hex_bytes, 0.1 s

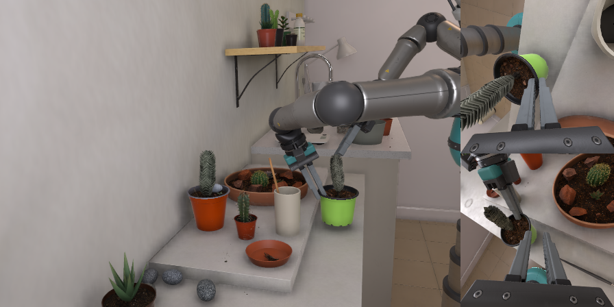R 310 300 1174, -58 72 -38, -13 38 91, 20. L 227 383 1060, 44 90 3, -90 44 -5, 6. Camera 452, -1 24 97, 100 4 0

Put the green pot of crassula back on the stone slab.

800801800800800800C138897BE7698077CA798EE6
